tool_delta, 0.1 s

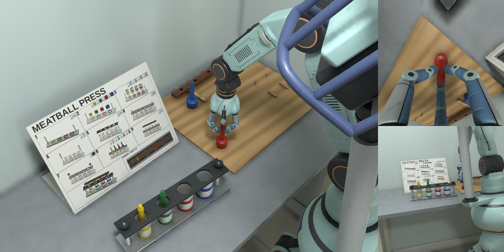R 106 1032 974, 0 100 0, -80 0 60, 15, tips 0 -15 147, 14 8 147, -13 7 147. Base. Camera 1128, 0 73 69, 100 0 0

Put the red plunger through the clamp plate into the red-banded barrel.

R500500500500500500485t500505498i493496496m507497496 B500500500
